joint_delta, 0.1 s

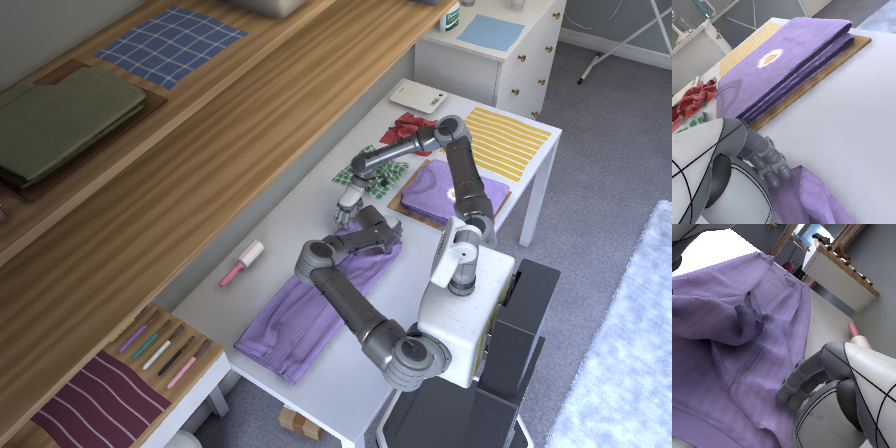R joints 82 79 -100 95 143 -44 -74, 600 -367 33, 1 5 -100, 22 97 5, 51, tips 13 18 134, 25 84 135, 6 84 135, -12 85 132. L joints 102 1 -98 91 82 -30 21, 423 -335 34, 1 5 -100, 11 99 5, 50, tips 13 -18 135, 24 -84 136, 6 -84 136, -11 -85 131. Torso joints 583. Base. Camera -193 884 1685, 38 -55 -75, -86 -50 -7

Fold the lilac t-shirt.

R499503501501500498499499i500501500m500500500 L500494503489510497489499t500500500r500500500
